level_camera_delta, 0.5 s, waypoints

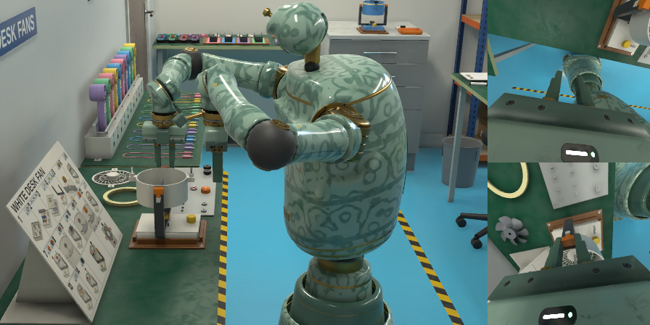R -203 649 1789, -1 100 0, 100 1 0, 23. L -53 565 1513, 1 100 1, 1 -1 100, 26. Base. Camera 807, 0 33 94, 100 -1 0

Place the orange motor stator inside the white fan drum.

R500500500501500499515 L499500500500500500500 B500500500
